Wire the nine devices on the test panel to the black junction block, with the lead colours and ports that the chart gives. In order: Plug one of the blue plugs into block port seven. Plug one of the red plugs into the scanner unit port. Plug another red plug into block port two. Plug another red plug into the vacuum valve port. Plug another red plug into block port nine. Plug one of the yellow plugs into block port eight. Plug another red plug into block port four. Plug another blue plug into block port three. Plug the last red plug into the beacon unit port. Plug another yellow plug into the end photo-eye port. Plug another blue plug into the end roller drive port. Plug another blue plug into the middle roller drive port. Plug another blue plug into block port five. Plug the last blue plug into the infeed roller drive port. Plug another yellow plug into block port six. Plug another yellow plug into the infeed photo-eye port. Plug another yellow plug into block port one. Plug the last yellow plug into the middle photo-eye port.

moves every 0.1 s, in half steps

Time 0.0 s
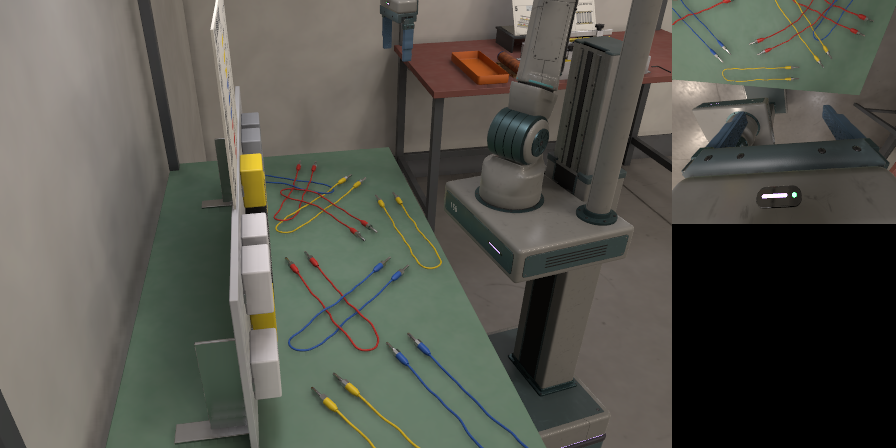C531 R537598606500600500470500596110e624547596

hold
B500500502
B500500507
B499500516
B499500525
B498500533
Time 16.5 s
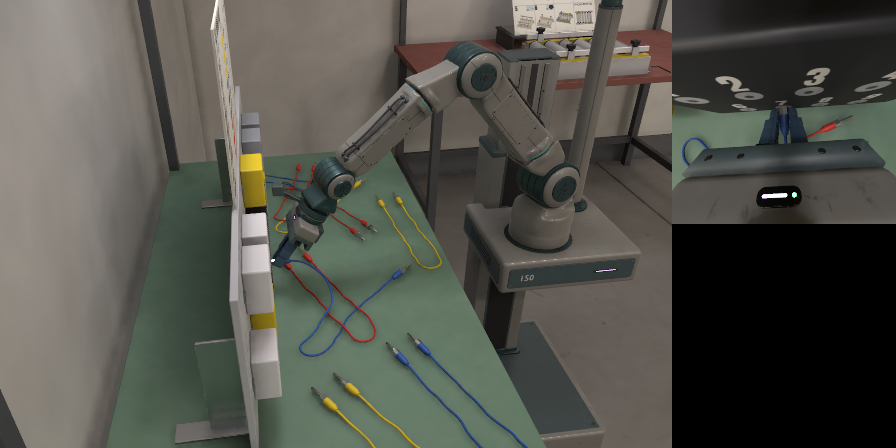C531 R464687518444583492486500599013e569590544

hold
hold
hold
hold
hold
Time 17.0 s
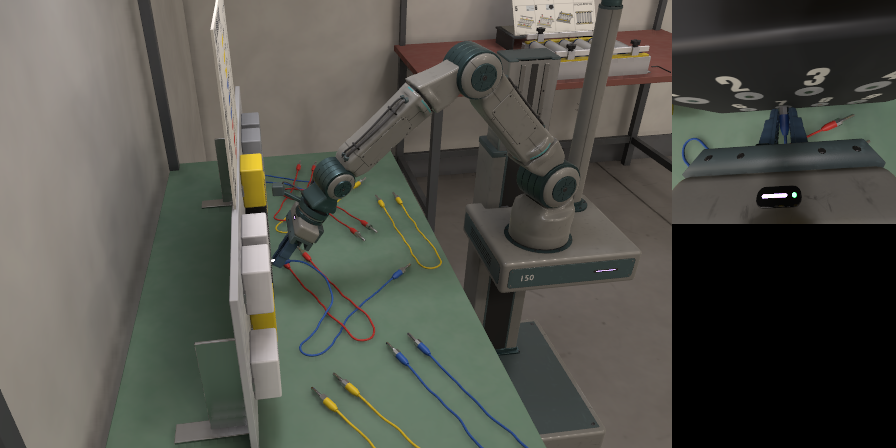C531 R464687518444582492486500599013e569590544

hold
hold
hold
hold
hold
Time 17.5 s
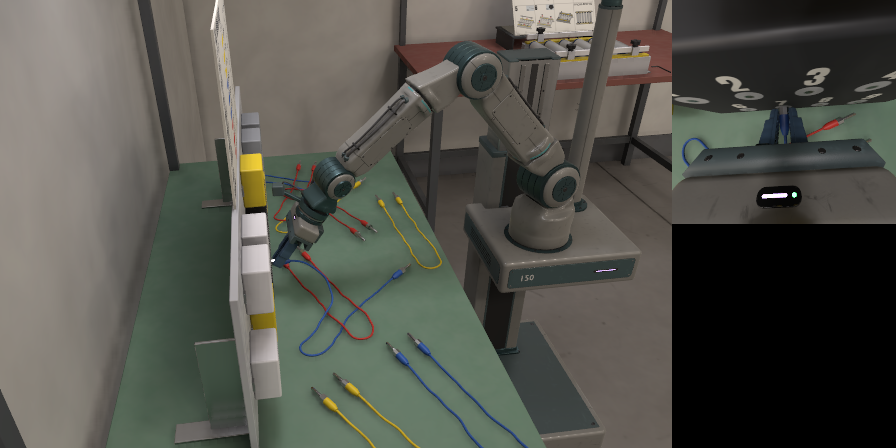C531 R464687518444582492486500599013e569590544

hold
hold
hold
hold
hold
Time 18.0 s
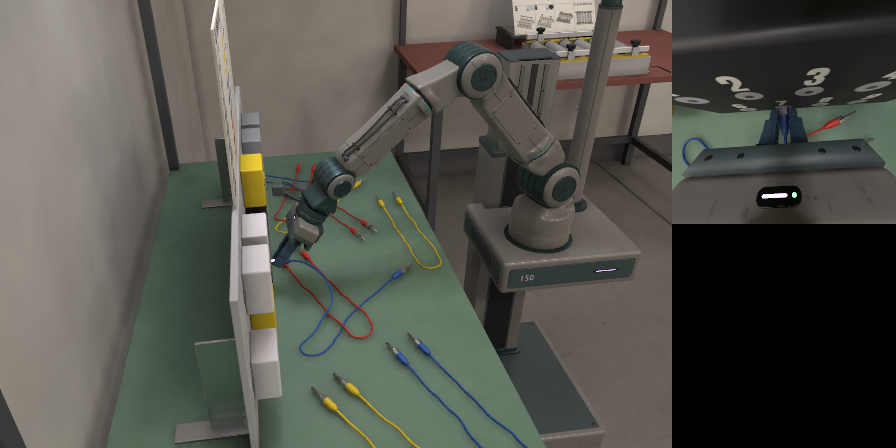C531 R464687518444582493487500599013e569590544

hold
hold
hold
hold
hold
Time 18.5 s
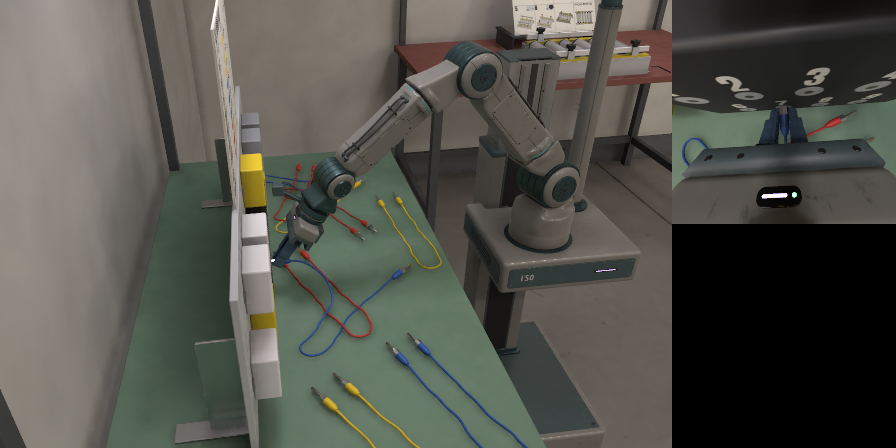C531 R464687518444582493487500599013e569590544

hold
hold
hold
hold
hold
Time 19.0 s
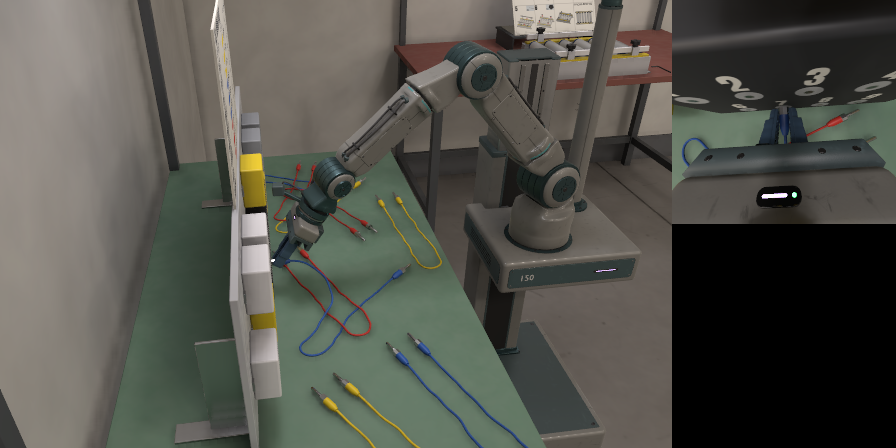C531 R464687518444582493487500599013e569590544

hold
hold
hold
hold
hold
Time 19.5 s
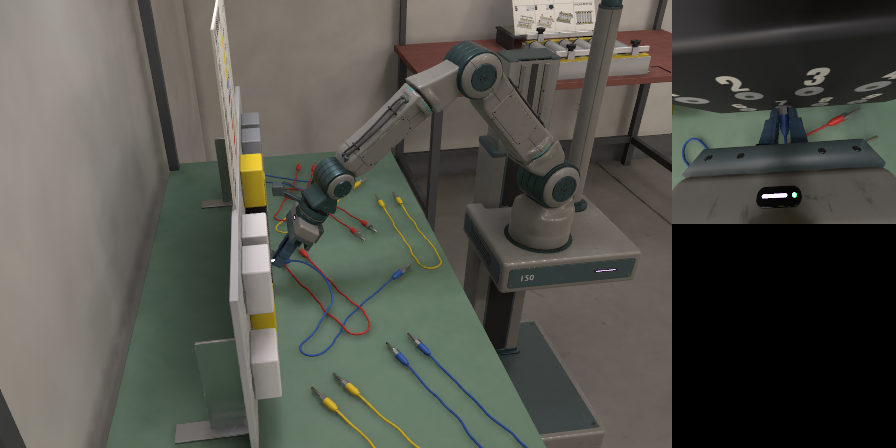C531 R464687518444582493487500599013e569590544

hold
hold
hold
hold
R504498502500500500518
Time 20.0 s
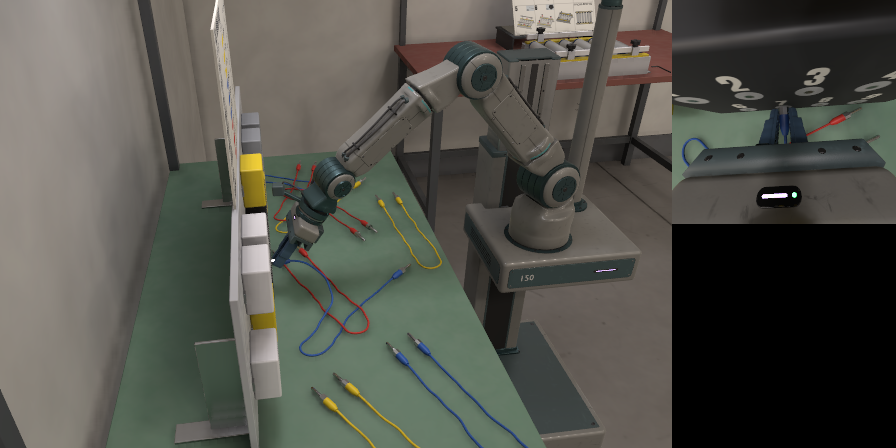C531 R464687518444582493487500599013e569590544

hold
hold
hold
R504496499
R519480506500502500500
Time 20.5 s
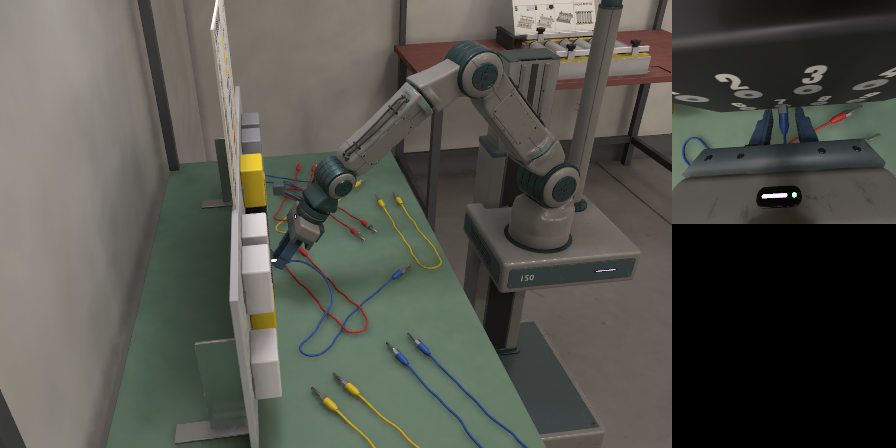C531 R464686519444582493487500599031e569590545

R534468523500510500500
R536470553500530500500
R532496575499546498500
R529540571500554500500
R525568556501550502500
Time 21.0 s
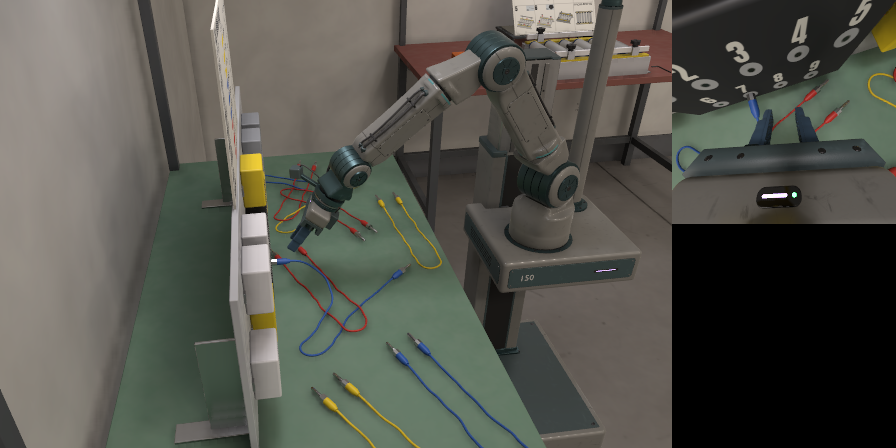C531 R472682530444583505511501599031e579586538

R514568529501532502500
R502550513500514500500
R499528506
hold
hold
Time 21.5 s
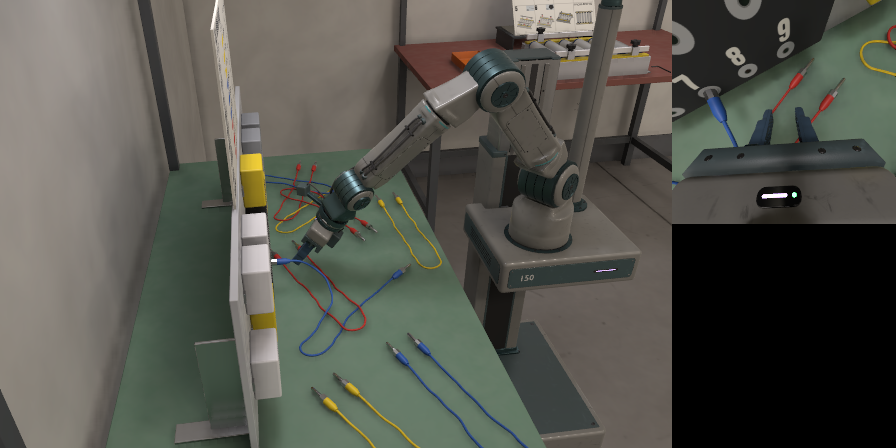C531 R475695536445582517530500595031e576591529

hold
R500500500500500500518
hold
hold
hold
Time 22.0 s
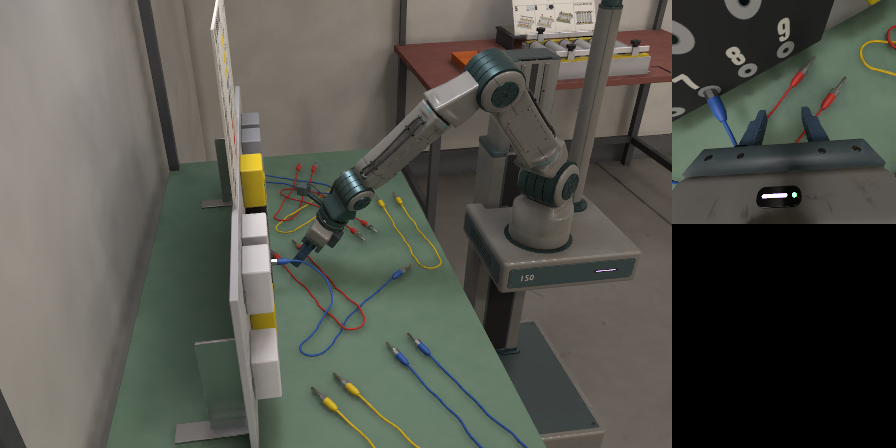C531 R475695536445582517530500595049e576591529

hold
hold
hold
hold
hold
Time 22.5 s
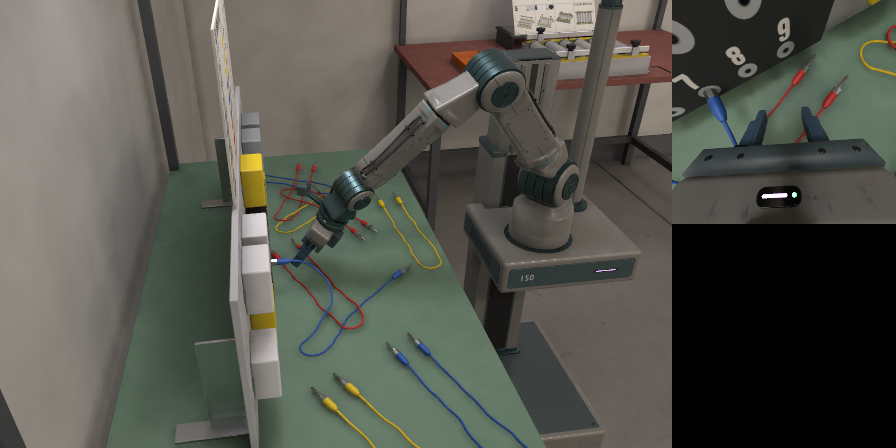C531 R475695536445582517530500595049e576591529

hold
hold
hold
hold
hold
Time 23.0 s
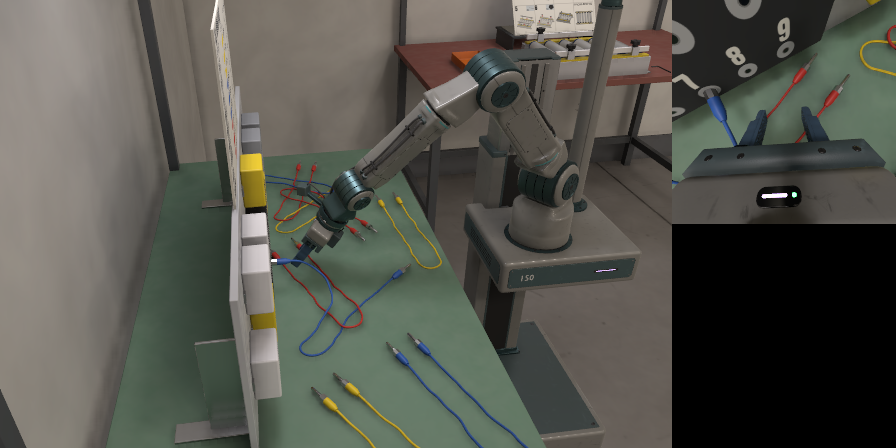C531 R475695536445582517530500595049e576591529

hold
hold
hold
hold
hold
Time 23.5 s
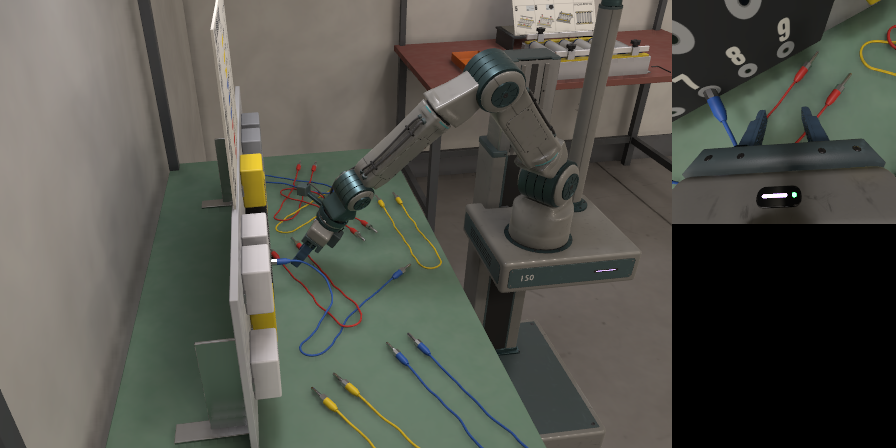C531 R475695536445582517530500595049e576591529

hold
hold
hold
hold
hold
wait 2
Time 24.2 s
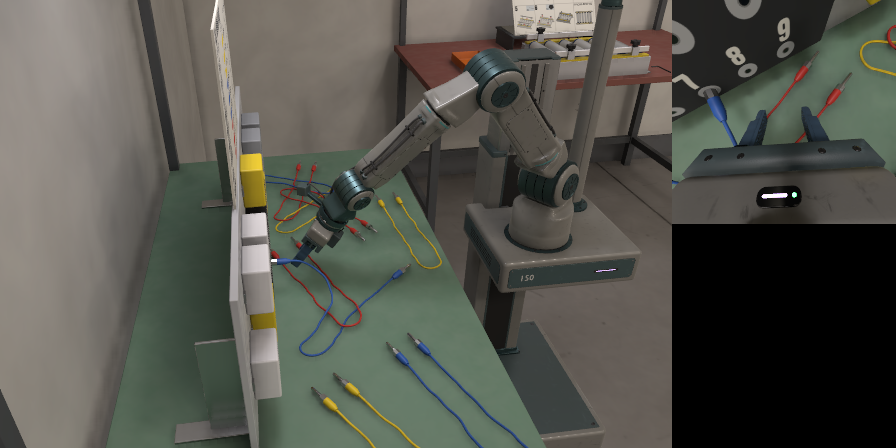C531 R475695536445582517530500595049e576591529

R490484510500496493482
R476468525499492488500
R459470559503488508500
R451488575507486530500
R461518555507488530500
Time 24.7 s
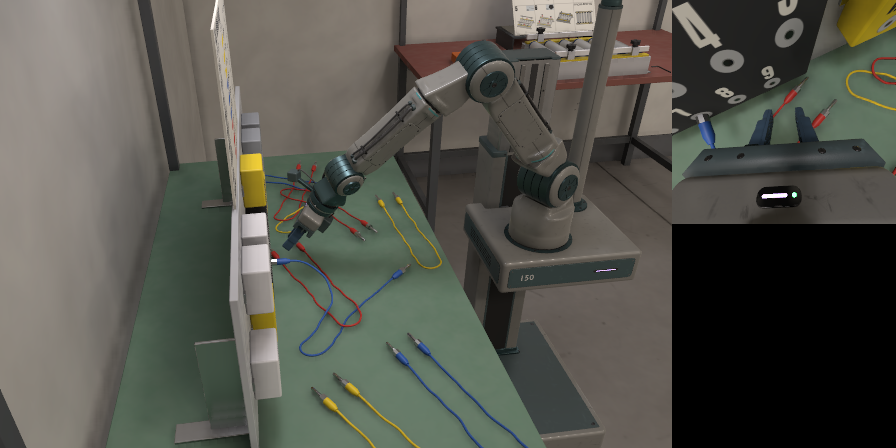C531 R469691544443581515524499597031e573590537

R472536530503494518500
R485528511501498509500
hold
hold
R500500500500500500518
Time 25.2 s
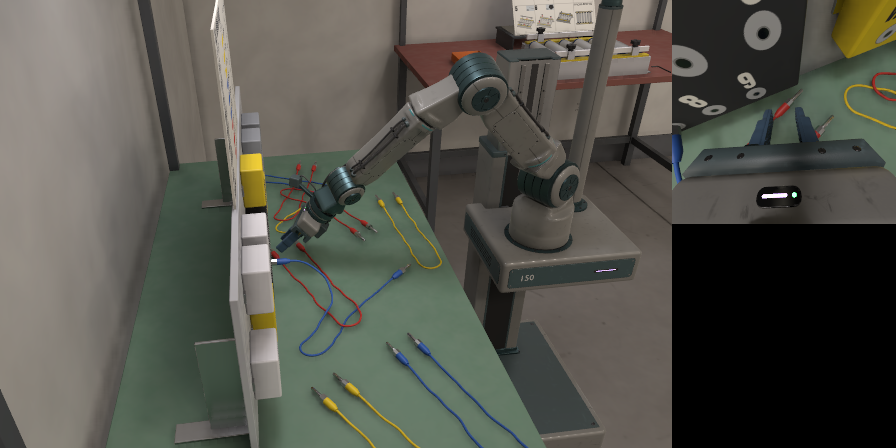C531 R464695550433573514520499598031e570594533

hold
hold
hold
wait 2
R492512503
R484524504497502500500
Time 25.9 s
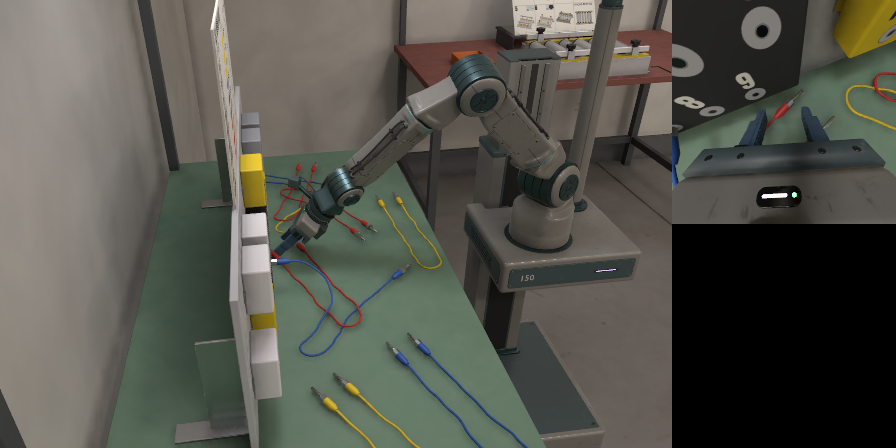C531 R463696550433573514520499598049e569595533

R479530505
R478524504
R481520501
R483516500
R490512500
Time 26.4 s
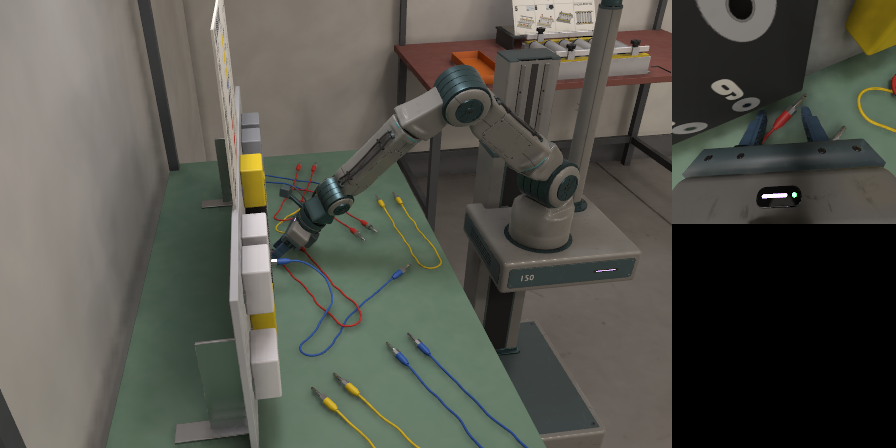C531 R458703551433573514520500598049e563600533

R497510500
hold
hold
hold
R499506498500500500460
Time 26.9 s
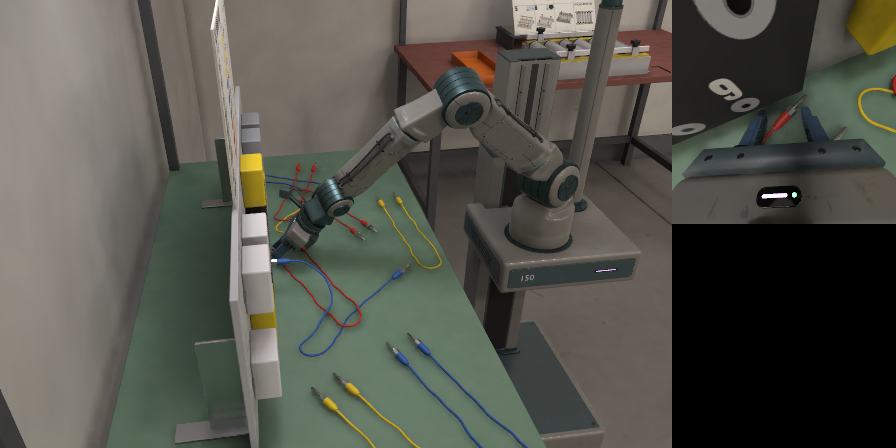C531 R458703551433573514521500598049e562601533

R499506498500500500460
R499506498499500498460
R500506493499500498486
hold
R499506496
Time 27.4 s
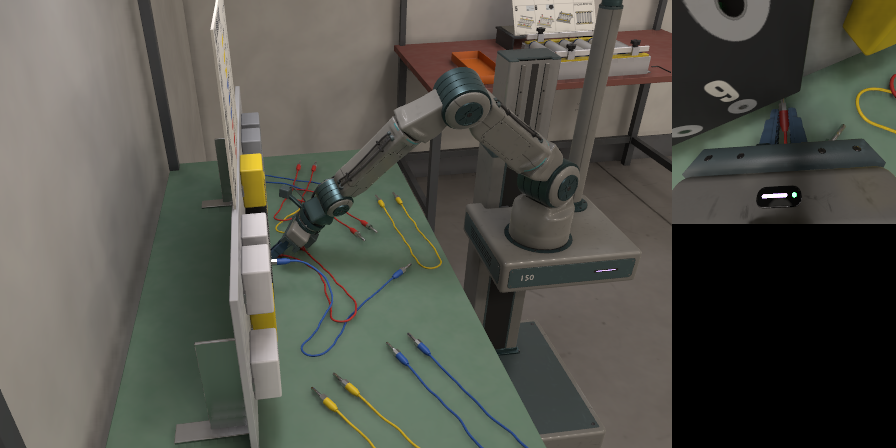C531 R458703552433573515521500598013e562601532

hold
hold
hold
hold
hold
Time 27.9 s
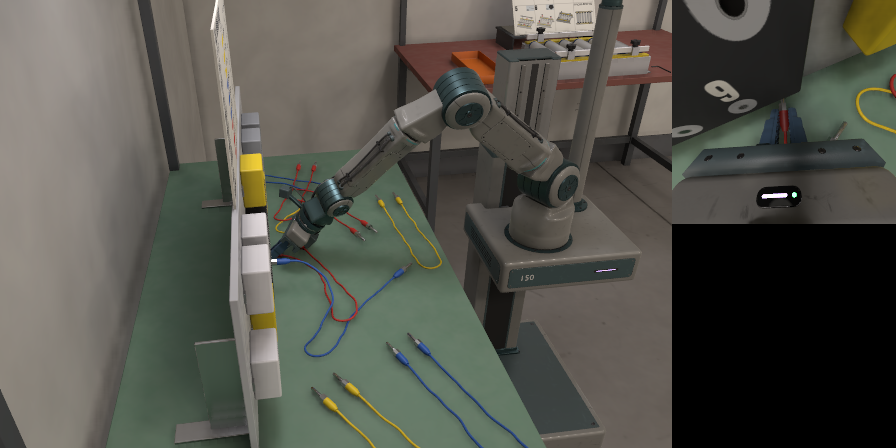C531 R458703552433573515521500598013e562601532

R520490490498498497500
R545472484496496491500
R575450478497494485500
R597446470496492481500
R604448457498492480500
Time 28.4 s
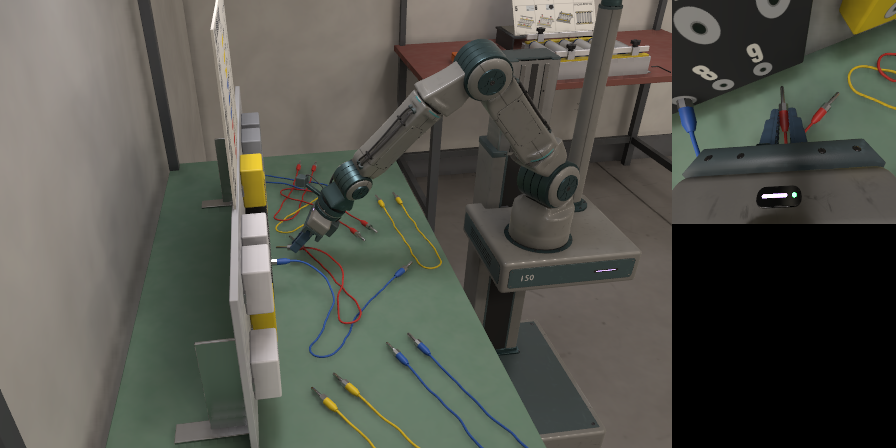C531 R472695546440579510517501598013e573589539

R605450447498492480500
R597454430499490481500e573452529
R589458421499490486500
R574464407499488488500
R561468397500488493500
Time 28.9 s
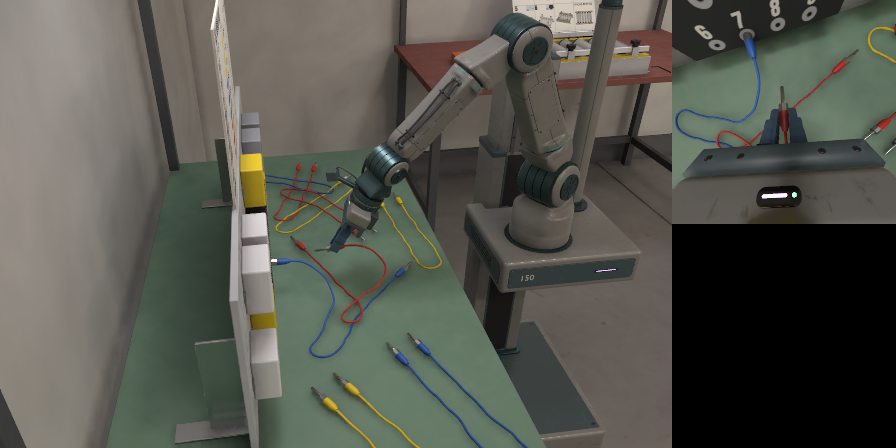C531 R497683525452587503508501600012e591578544

R540474388500488497500
R522482380500488503500
R500490377500486507500
R484494376499486513500
R468500377499488516500e482532437
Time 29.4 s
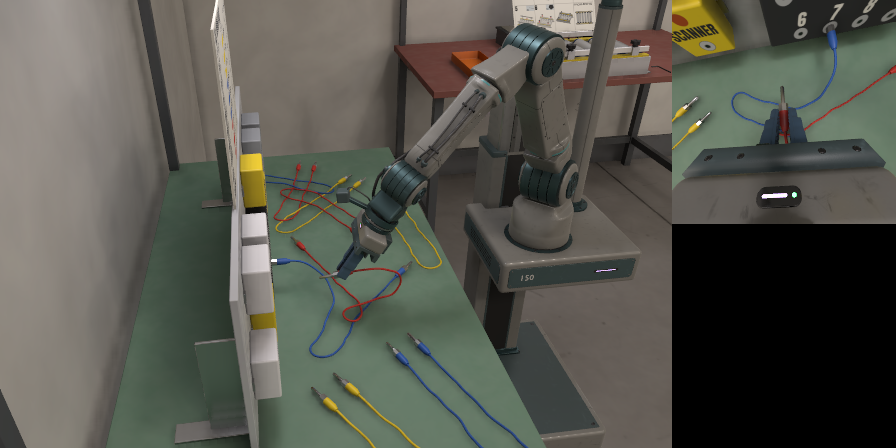C531 R498679493446584498496500600012e594580533

R457504383497490517500e475540432
R443510391497490517500
R439514398497490520500
R444516422497492517500
R455514451497494512500
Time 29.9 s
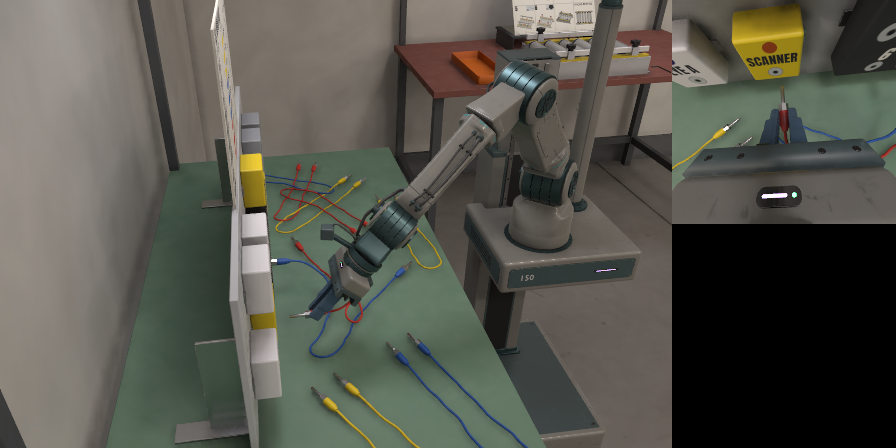C531 R484682468435576492488500599012e587593515

R472506478497496507500
hold
hold
hold
hold
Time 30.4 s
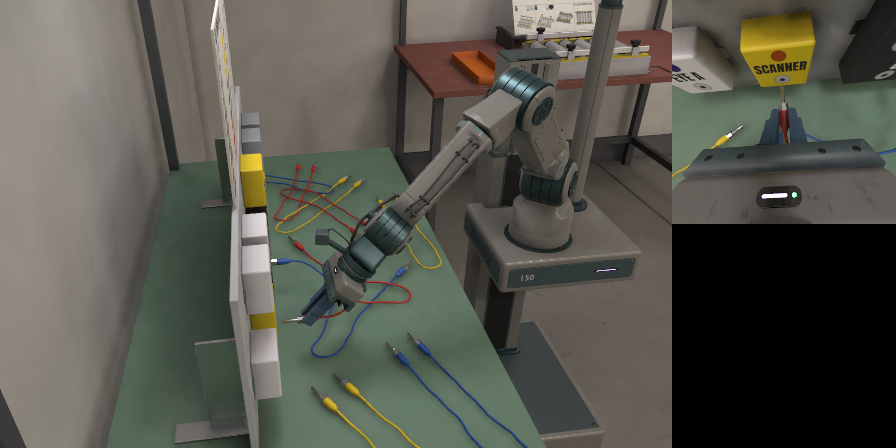C531 R482683466434575491487501599012e586595513

hold
hold
hold
hold
hold
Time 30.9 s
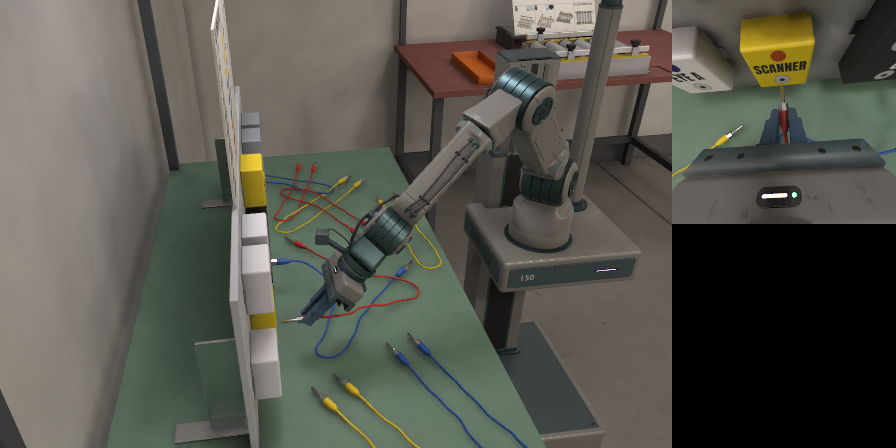C531 R482683466434575491487501599012e586595513

R493498500501502502500
R486496501503504500500
R480496500
R476498498
R475498496
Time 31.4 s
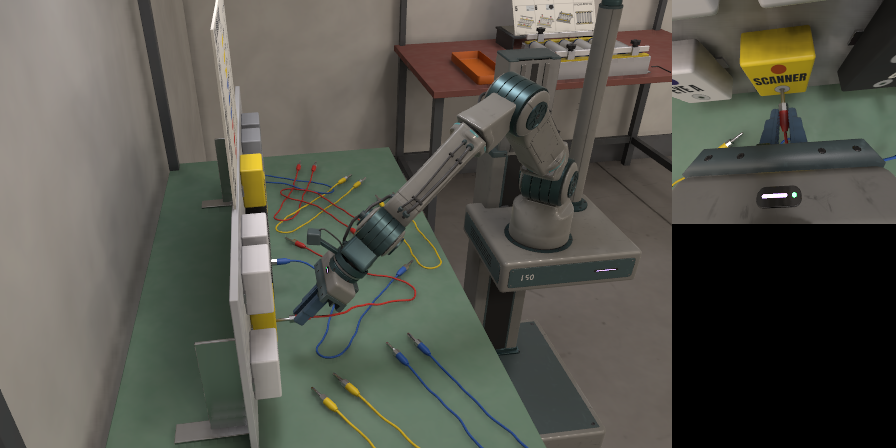C531 R477682466434575493489499599013e583597512

R470500497
R470500497
R465500496
R465500496
R465500496
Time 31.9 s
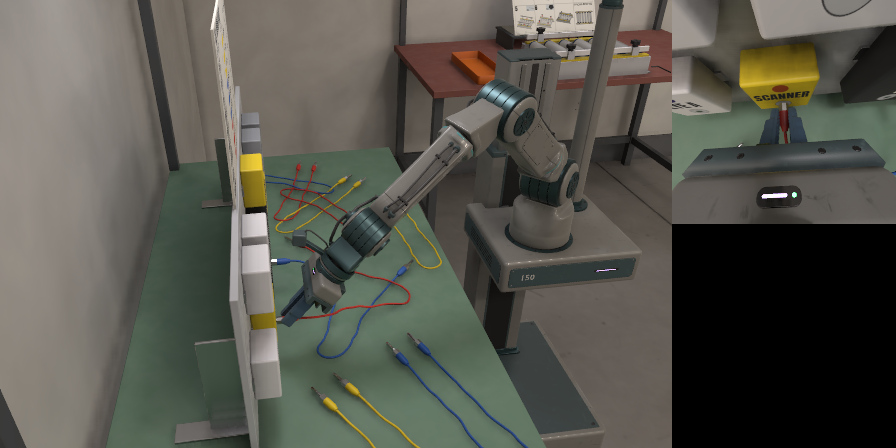C531 R472682465435575493488499599012e578600513

R476500498
hold
R479500498
hold
hold
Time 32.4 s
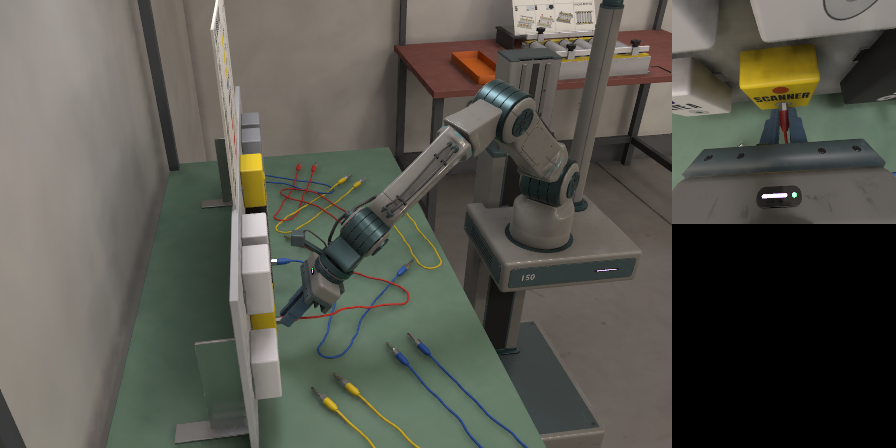C531 R472682465435576493489499599013e577601513

R486500501
R498500504
R502502503
R502500503
R502500503
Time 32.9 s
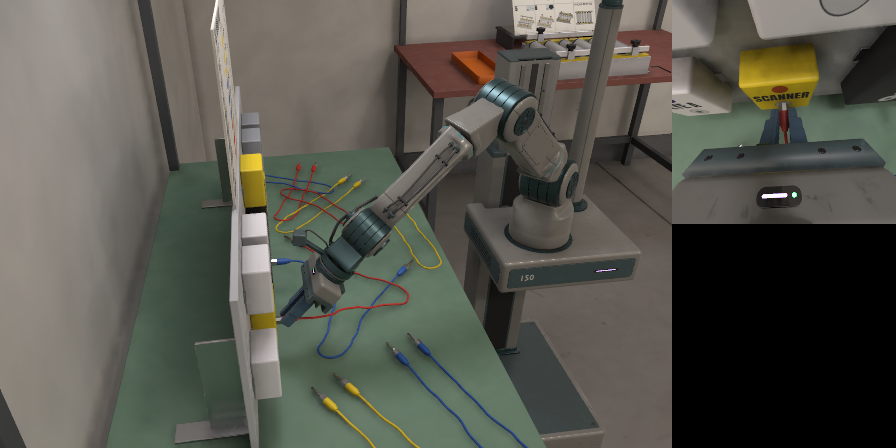C531 R472682465434575492488500599013e578600513

hold
R502500503
hold
hold
hold
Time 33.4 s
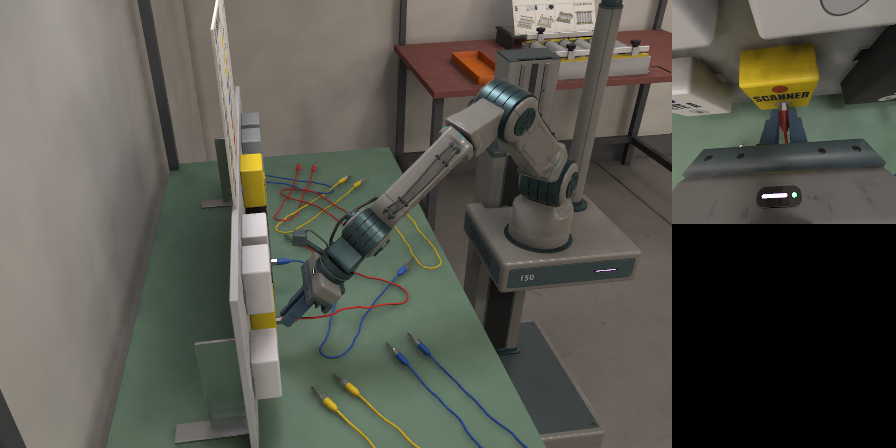C531 R472682465434574492488500599013e579600513

R504500502500500500500
hold
R504500502
hold
hold
